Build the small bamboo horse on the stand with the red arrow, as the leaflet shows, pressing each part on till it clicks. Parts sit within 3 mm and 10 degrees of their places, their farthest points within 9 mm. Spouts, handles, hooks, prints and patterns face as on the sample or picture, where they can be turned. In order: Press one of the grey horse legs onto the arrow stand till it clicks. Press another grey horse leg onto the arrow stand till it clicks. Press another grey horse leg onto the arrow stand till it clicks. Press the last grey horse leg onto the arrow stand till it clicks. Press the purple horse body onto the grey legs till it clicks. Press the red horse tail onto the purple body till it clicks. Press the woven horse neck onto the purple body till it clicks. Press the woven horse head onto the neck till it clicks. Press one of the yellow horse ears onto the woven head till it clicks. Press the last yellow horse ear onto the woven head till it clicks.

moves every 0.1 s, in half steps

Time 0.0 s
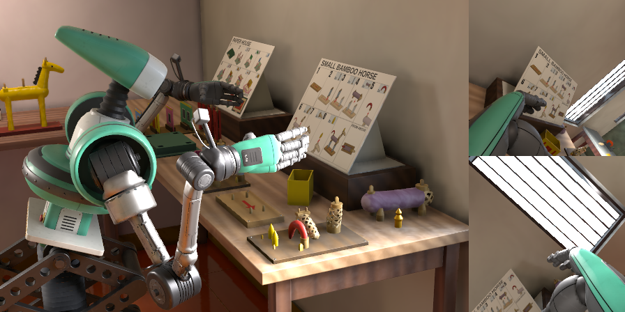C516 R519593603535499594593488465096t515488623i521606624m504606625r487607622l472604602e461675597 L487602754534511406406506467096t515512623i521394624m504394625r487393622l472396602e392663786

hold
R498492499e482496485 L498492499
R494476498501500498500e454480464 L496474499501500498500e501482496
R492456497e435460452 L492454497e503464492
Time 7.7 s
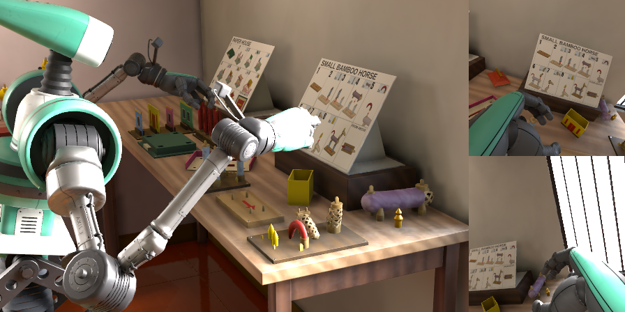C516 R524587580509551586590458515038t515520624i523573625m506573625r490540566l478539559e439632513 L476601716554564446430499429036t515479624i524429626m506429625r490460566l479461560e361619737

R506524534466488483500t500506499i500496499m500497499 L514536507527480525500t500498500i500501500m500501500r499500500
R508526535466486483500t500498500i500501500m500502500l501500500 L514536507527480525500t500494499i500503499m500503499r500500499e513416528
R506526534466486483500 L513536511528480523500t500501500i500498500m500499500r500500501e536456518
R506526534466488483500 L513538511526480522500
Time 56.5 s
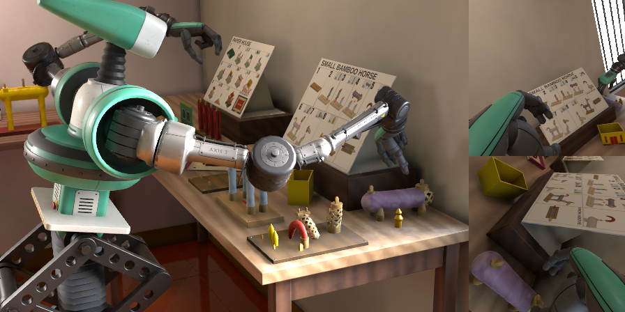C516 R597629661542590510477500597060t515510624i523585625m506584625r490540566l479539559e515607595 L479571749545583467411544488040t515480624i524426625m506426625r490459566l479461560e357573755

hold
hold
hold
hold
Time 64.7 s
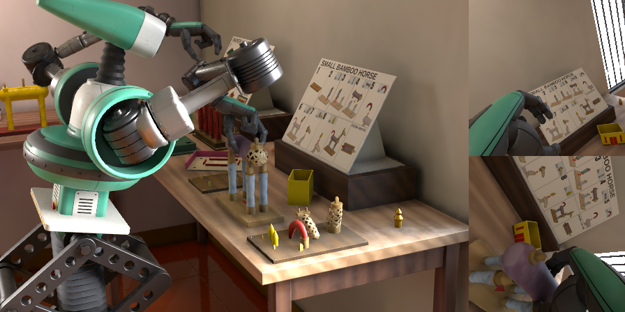C516 R503620675514589457592504538042t515519624i524575625m506576625r490543556l478541551e509558610 L479571748545583468411544488040t515480624i524426625m506426625r490459566l479461560e357573755

R501516498499500502500e492488505
R501522498m500485496e494492504
R501524498t504532491e494492504
Re497496503
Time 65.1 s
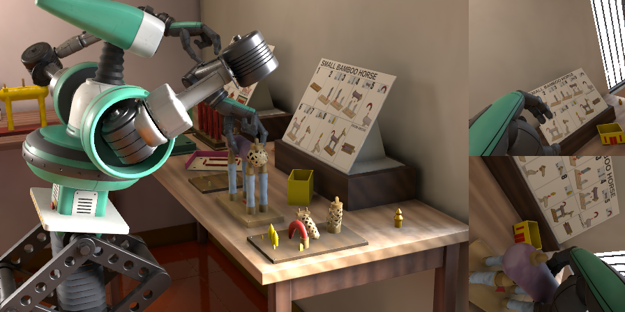C516 R503621675514589457593503537042t513518624i523574625m506575624r490543556l478541551e507554611 L478571748545583468411544488040t515480624i524426625m506426625r490459566l479461560e357573755

R499522497499498504500
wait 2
R499514497499498502500
R499506497
R500500500500500500500e493490502
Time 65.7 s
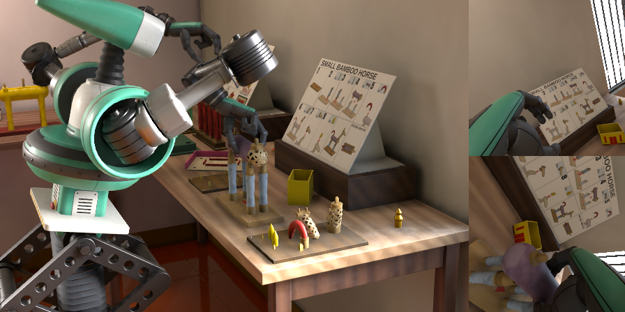C516 R503621675514589457593503538042t513518624i523575625m506575625r490543556l478541551e506554611 L478571748545583468411544488040t515480624i524426625m506426625r490459566l479461560e357573755

R500496500t503525494i499488498m500489497e490482498
Rt500509499i500496499m500496499
Rt499500500i499500500m500501500
Rt499499500i500501500m500501500
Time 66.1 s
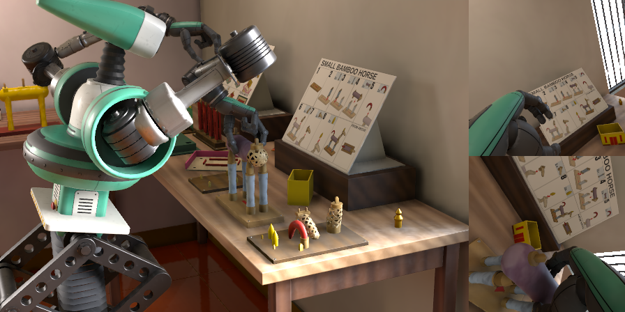C516 R503621675514589457593503537046t514516624i523576625m506577625r490543556l478541551e505552611 L479571748545583468411544488040t515480624i524426625m506426625r490459566l479461560e357573755

Rt499499500i500502500m500502500
R498500499t500498500i500502500m500502500
R498498499t500494500i500505500m500506500r500499501l500499501
R500490500t501493500i500507500m500507500r500497503l500499504
R502476501t501496500i500505500m500504500r500498506l500499503
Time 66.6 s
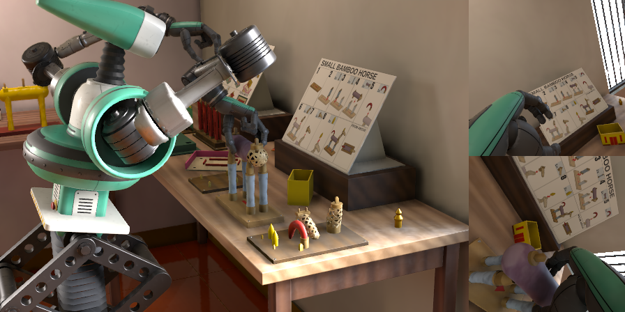C516 R503620675514589457593503537056t514511624i523582625m506582625r490541557l478540553e505551611 L479571748545583468411544488040t515480624i524426625m506426625r490459566l479461560e357573755

R502450501l501499506e485474488
R503428499t501504500i501497500m500497500r500500507l501499505e472454479
R512410490504500500500t501510500i501491500m500492500l501499504e471452457
R525408477513498500500t500512500i500488500m500488500e485470432
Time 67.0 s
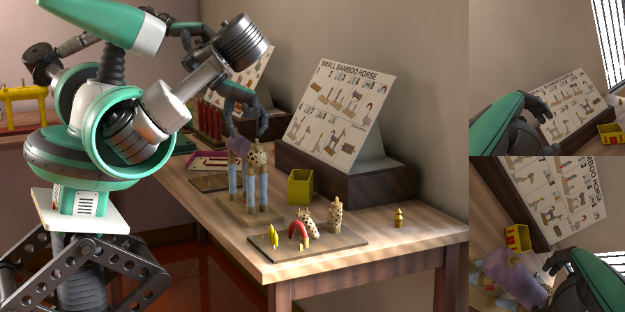C516 R504607675514590458593503538052t515513624i524580625m506580625r490540565l479539559e501544606 L478571748545583468411544488040t515480624i524426625m506426625r490459566l479461560e357574755

R552440453523498502500t500511500i500488500m500488500
R574484432531496503500t500502500i500498500m500499500
R586522419535496504500t501512498i499494499m500495499r500501498l500500498
R585536421537494503500t500502500i500498500m500497500r500501500l500500501e504576346
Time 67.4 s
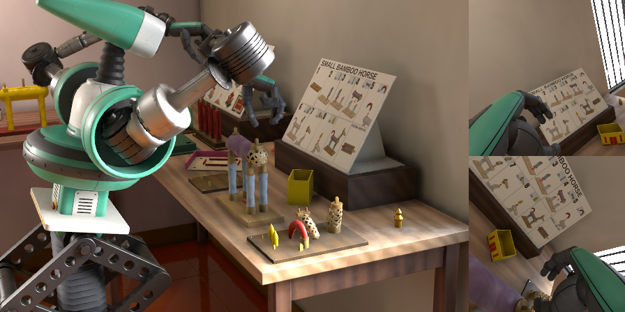C516 R517601664513596476592497540033t515523624i524571625m506572625r490540566l479539559e503550581 L479571748545583468411544488040t515480624i524426625m506426625r490459566l479461560e357573755

R582542422537496505500t500506499i500496500m500496500l500501500e487586350
R580540423537496503500t501515496i499491498m500492498r500500498l500501498e469592358
R582542422537496503500t500499500i500501500m500500501r500499500l501500500
R583542420537496503500i500503501m500502501l500499501
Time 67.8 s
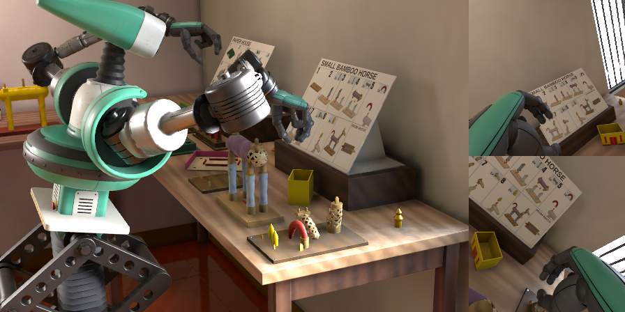C516 R533610650511599502590489541014t516535622i523563624m506564624r490540564l479540558e498568553 L478571748545583468411544488040t515480624i524426625m506426625r490459566l479461560e357573755

R583544420535496504500l500500501
R583544420535496504500l500500501
R582544422537494503500
R580542423537494503500
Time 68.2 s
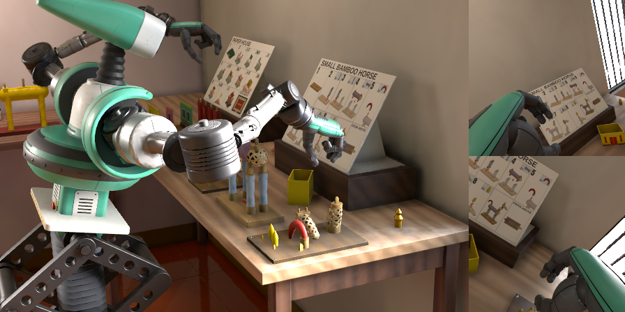C516 R550618636507596527589482541027t515526624i523568626m506568625r490540566l479539560e485585537 L479571748545583468411544488040t515480624i524426625m506426625r490459566l479461560e357573755

R573538431533496504500
R562534442527498502500
R545524459521498501500
R527514474513498500500
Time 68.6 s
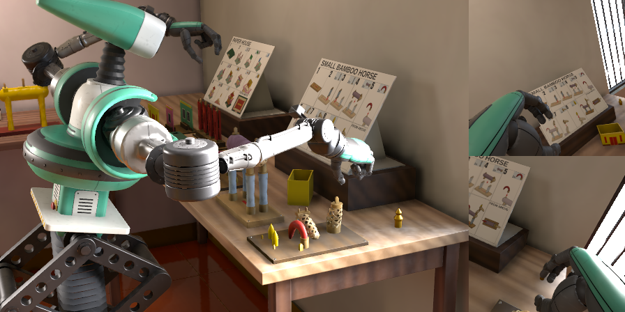C516 R562625625505589546589475539027t515526624i523568626m506568625r490540566l479539560e479590532 L479571748545583468411544488040t515480624i524426625m506426625r490459566l479461560e357573755

R513504488506500500500
hold
R500500500
hold
hold
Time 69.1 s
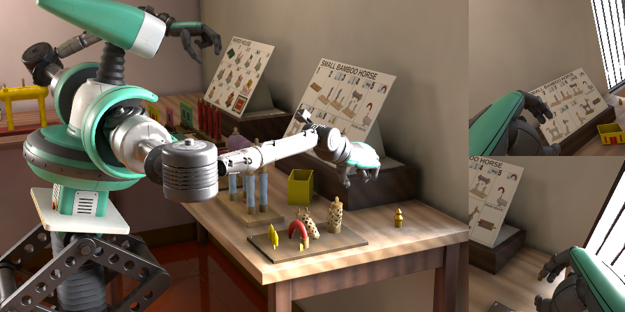C516 R564625623505587548589474538027t515526624i523568626m506568625r490540566l479539560e478590532 L479571748545583468411544488040t515480624i524426625m506426625r490459566l479461560e357573755

B496500500
B485500500
B470501500
B454502500
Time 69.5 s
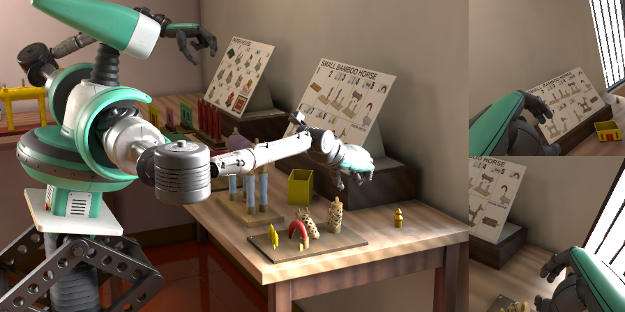C516 R558626621504588548589475538027t515526624i523568626m506568625r490540566l479539560e473590530 L473572746545583467411543488040t515480624i524426625m506426625r490459566l479461560e353573753

B444502500
B439502500
B441501500
B447501500
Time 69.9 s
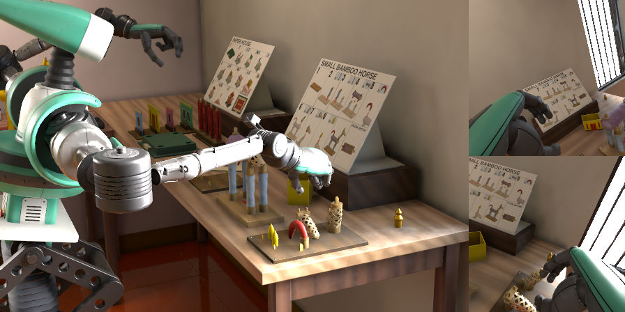C516 R534625612505587548589474538027t515526624i523568626m506568625r490540566l479539560e452590522 L449571737546583468411544488040t515480624i524426625m506426625r490459566l479461560e331573745

B459501500
B475501500
hold
hold
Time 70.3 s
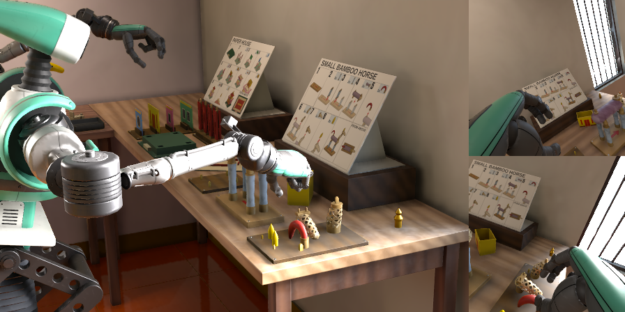C516 R525624609505587548589474538027t515526624i523568626m506568625r490540566l479539560e440590518 L440570734546583468411544488040t515480624i524426625m506426625r490459566l479461560e319573741

hold
hold
hold
hold
